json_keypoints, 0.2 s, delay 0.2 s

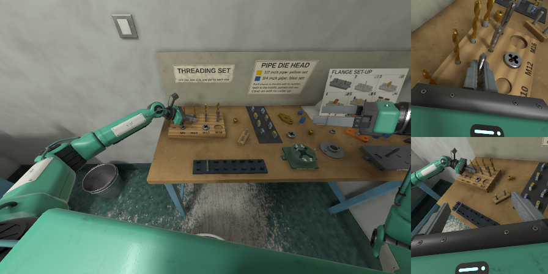R 493 -269 1170, 49 77 -41, 77 -60 -22, 110. L 709 168 920, 43 -75 -50, -87 -50 1, 8. Base. Head 9 47. Camera 133 12 1412, 67 11 -73, 16 -99 0
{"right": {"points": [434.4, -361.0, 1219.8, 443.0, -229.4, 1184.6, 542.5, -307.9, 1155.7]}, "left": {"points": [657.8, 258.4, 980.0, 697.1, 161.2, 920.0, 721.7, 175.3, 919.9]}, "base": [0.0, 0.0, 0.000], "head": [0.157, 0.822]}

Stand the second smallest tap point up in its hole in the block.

{"right": {"points": [434.3, -360.9, 1219.8, 443.0, -229.3, 1184.6, 542.5, -307.8, 1155.8]}, "left": {"points": [657.8, 258.5, 976.9, 700.7, 163.4, 916.8, 718.3, 173.5, 916.7]}, "base": [0.1, 0.0, 0.000]}
